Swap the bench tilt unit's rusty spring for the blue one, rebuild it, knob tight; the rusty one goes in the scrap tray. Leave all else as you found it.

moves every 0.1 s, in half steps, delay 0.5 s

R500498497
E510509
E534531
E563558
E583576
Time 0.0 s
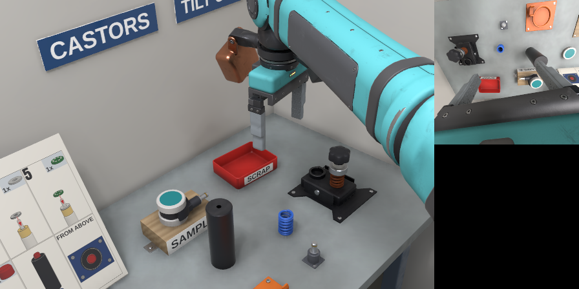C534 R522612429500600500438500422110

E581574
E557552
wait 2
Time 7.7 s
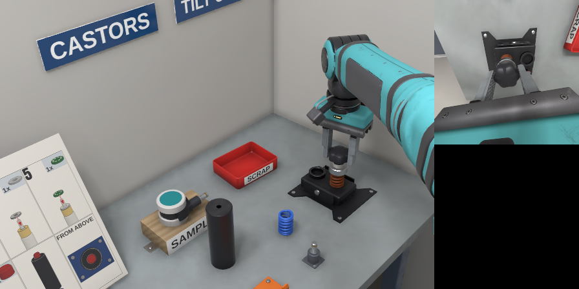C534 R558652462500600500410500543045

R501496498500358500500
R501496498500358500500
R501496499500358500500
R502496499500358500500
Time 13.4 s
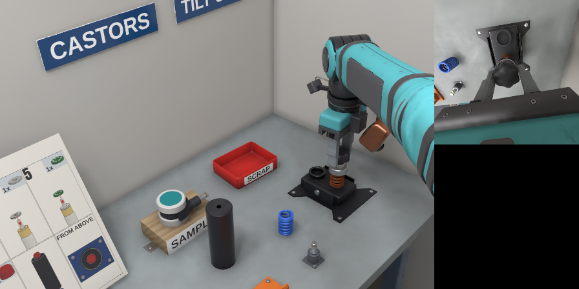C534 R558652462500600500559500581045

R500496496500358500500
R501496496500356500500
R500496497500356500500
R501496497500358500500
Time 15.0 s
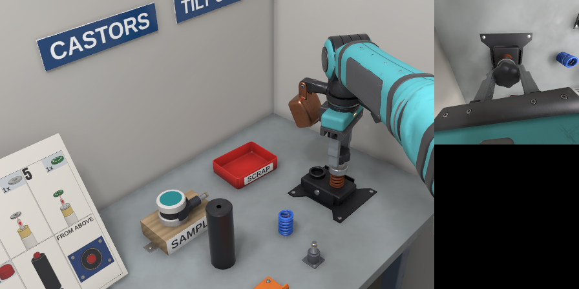C534 R558652462500600500452500413045

R502496497500358500500
R503496497500360500500
R502496499500394500500
R501496497500438500500
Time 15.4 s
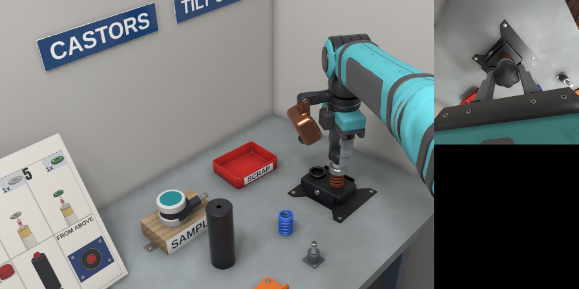C534 R557652462500600500540500408045

hold
hold
R502496498
hold
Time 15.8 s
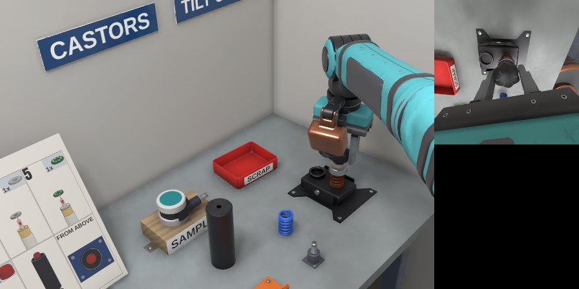C534 R558652462500600500590500457045

R502496498500518500510
R502496498500560500509
R502496498500602500500
R499498498500630500500
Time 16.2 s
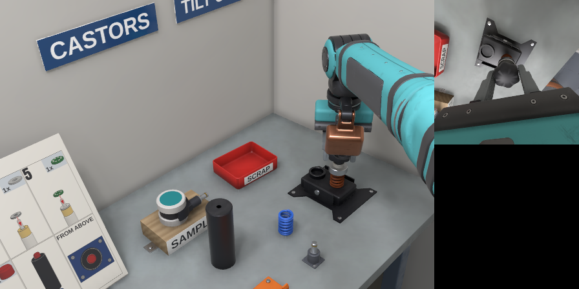C534 R558652462500600500598500482045

R499498498500640500500
R500496497500642500500
R501496499500642500500
R501496498502642501500
R501498498502642501500
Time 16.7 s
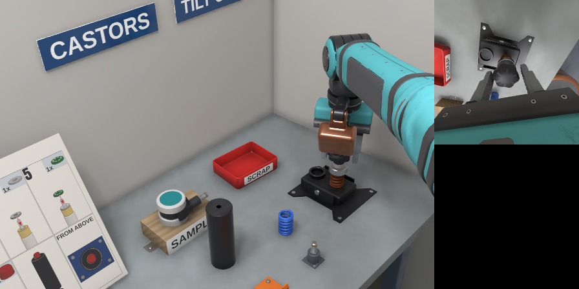C534 R558652462500600500586500449054

R501498496502642500500
R500496496500642500500
R499496498500642500500
R499496498500642500500
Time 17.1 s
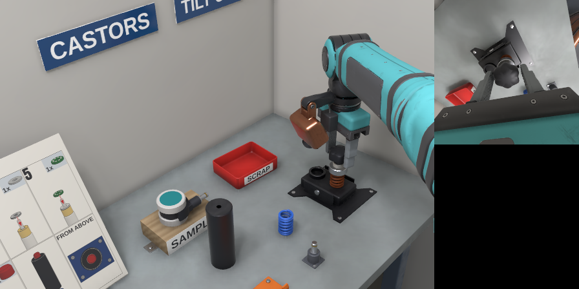C534 R558652462500600500532500405054

R500498497500642500500
R501496496500642500500
R502496496500642500500
R501496498501642498500
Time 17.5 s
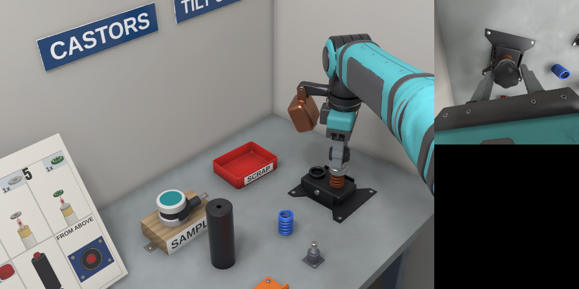C534 R558652462500600500445500417054

R500498498500642498500
R500498498500642498500
R499498498502642499500
R501496497502642499500
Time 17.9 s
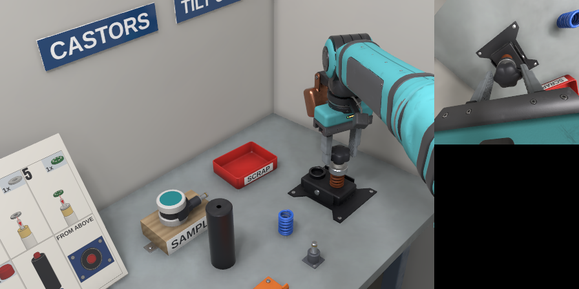C534 R558652462500600500401500483054

R500496497500642500500
R500496497500642500500
R499498497500642500500
R500498498500642500500
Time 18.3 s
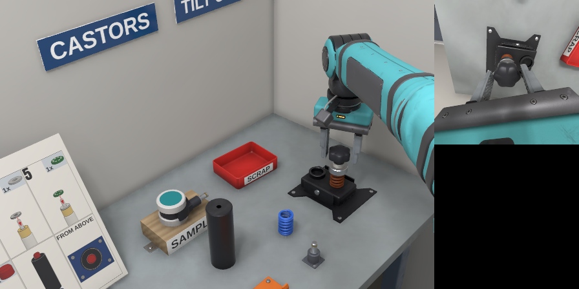C534 R558652462500600499420500560054

R500496498500642500500
R502496498500642500500
R501496497500642500500
R501498497500640500500
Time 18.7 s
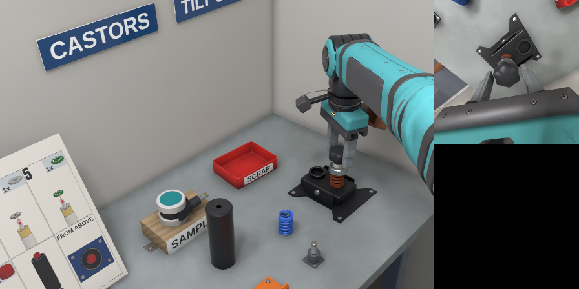C534 R558652462500600500489500599054

R500498497500608500500
R499498497500564500486
R499496497500492500500
R501496498500430500500
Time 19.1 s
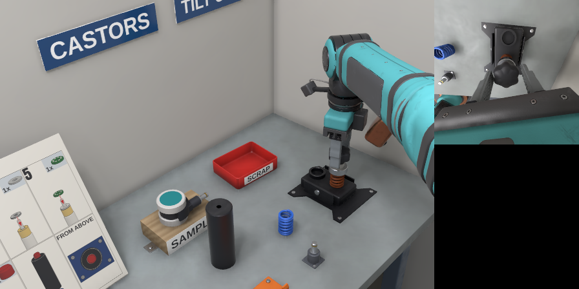C534 R558652462500600500557500582054

R501496498500384500500
R501496498500364500493
R501496498500358500500
R501496499500358500504
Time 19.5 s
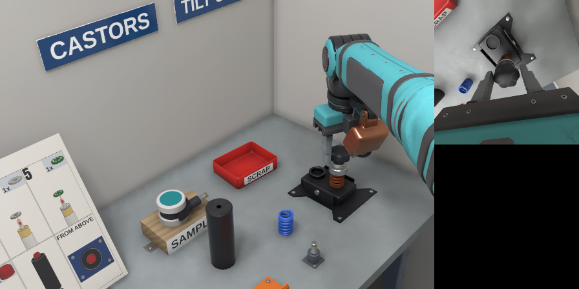C534 R558652462500600500595500530045

R501496497500358500500
R501496497500358500500
R502496498500358500500
R500496498500358500500
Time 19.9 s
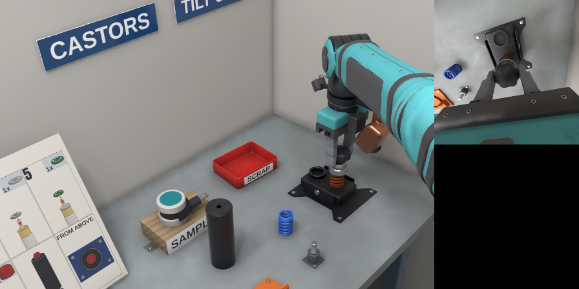C534 R558652462500600500562500579045

R501496496500358500500
R502496496500358500500
R502496497500358500500
R500496497500358500500
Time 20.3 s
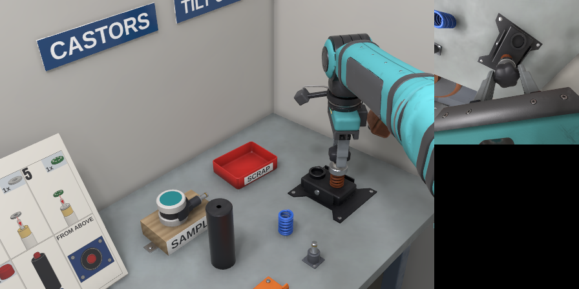C534 R558652462500600500485500599045

R501496497500358500500
R501496497500358500500
R502496498500358500500
R502496496500358500500
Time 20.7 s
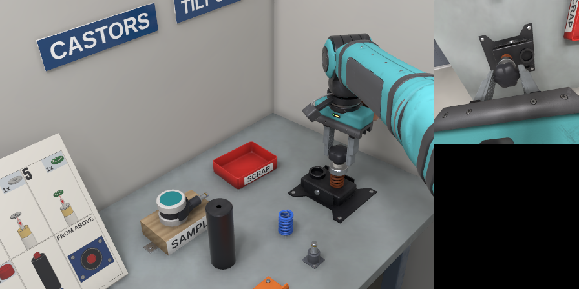C534 R558652462500600500424500565045

R501496496500358500500
R502496497500358500500
R503496497500358500500
R502496496500358500500
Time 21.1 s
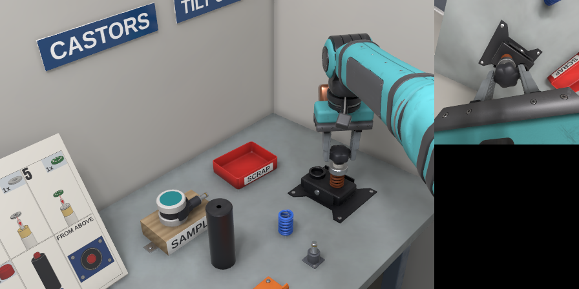C534 R558652462500600500401500490045

R501496497500358500500
R501494498500358500500
R502494498500358500500
R502494498500358500500
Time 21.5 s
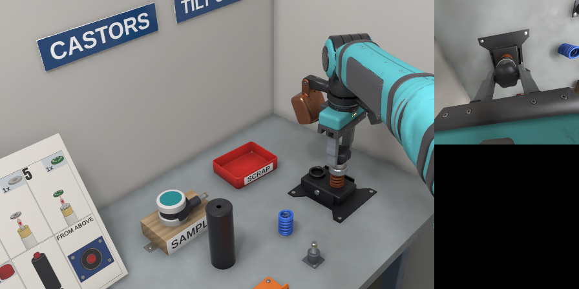C534 R558652462500600500439500421045

R501492496500356500500
R502492497500356500500
R501492499500368500500
R501492497500408500500
